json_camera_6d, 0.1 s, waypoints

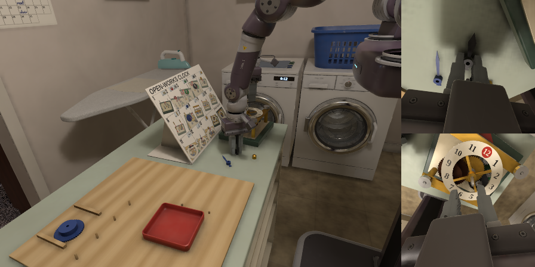R 198 -147 975, 6 89 44, -15 -43 89, 29. L 129 58 896, 6 89 45, 97 -16 19, 15. Base. Camera 478, -6 -89 -44
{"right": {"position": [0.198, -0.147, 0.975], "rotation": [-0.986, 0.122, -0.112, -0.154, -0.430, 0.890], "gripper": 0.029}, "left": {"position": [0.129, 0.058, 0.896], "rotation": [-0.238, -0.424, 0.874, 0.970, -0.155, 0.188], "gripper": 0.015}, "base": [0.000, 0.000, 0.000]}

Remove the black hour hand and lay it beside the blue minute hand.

{"right": {"position": [0.198, -0.147, 0.975], "rotation": [-0.987, 0.118, -0.107, -0.148, -0.432, 0.889], "gripper": 0.029}, "left": {"position": [0.130, 0.065, 0.899], "rotation": [-0.235, -0.427, 0.873, 0.971, -0.152, 0.187], "gripper": 0.000}, "base": [0.000, 0.000, 0.000]}
